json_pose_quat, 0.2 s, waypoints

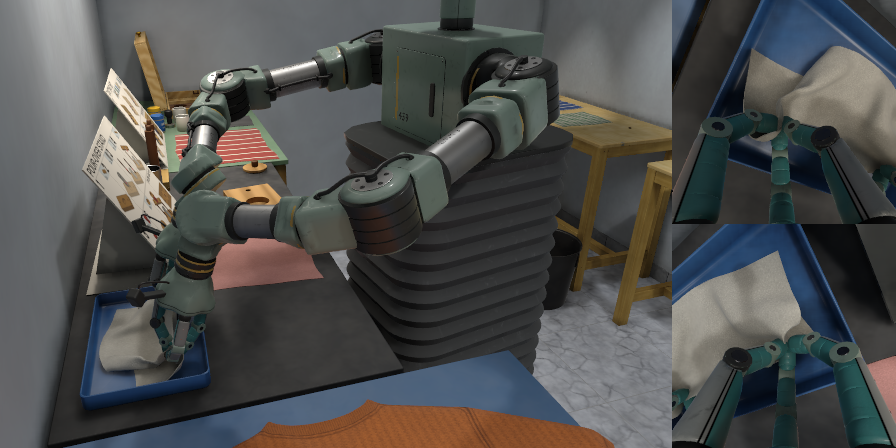R 607 -56 37, 34 -4 -94, -89 -35 -31, 0, tips 0 -4 147, 12 6 144, -3 6 147. L 636 106 37, 34 -8 -94, 72 -63 31, 2, tips 0 0 146, 12 -8 140, -7 -10 148. Base. Camera 724 900 607, -40 -81 -42, -90 44 -1
{"right": {"position": [0.607, -0.056, 0.037], "rotation": [0.083, -0.807, 0.564, -0.152], "gripper": 0.000, "thumb": [0.000, -0.004, 0.147], "index": [0.012, 0.006, 0.144], "middle": [-0.003, 0.006, 0.147]}, "left": {"position": [0.636, 0.106, 0.037], "rotation": [0.108, 0.891, 0.418, 0.137], "gripper": 0.002, "thumb": [0.000, 0.000, 0.146], "index": [0.012, -0.008, 0.140], "middle": [-0.007, -0.010, 0.148]}, "base": [0.000, 0.000, 0.000]}

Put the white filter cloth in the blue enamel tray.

{"right": {"position": [0.608, -0.056, 0.038], "thumb": [0.000, -0.007, 0.144], "index": [0.012, 0.007, 0.143], "middle": [-0.003, 0.002, 0.143]}, "left": {"position": [0.637, 0.106, 0.037], "gripper": 0.000, "thumb": [0.000, 0.000, 0.141], "index": [0.011, -0.007, 0.141], "middle": [0.002, 0.002, 0.138]}}
